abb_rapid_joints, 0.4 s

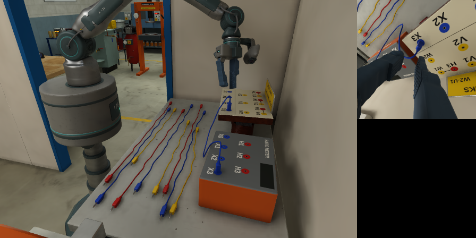R joints 9 46 74 -29 59 73, 691 -202 247, 0 -42 -91, 92 36 -16, 25. Torso joints 310. Base. Camera 503 -1032 532, -2 89 -46, 100 1 -2
MoveAbsJ [8.5,46.1,74.0,-28.7,59.2,73.0], vmax, fine, tool0;
g_MoveTo 24.6;
Set_torso [309.7];
Set_base [0.0,0.0,0.0];

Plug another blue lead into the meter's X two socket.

MoveAbsJ [11.4,44.3,78.5,-38.6,62.5,53.8], vmax, fine, tool0;
Set_base [0.1,-0.3,0.0];
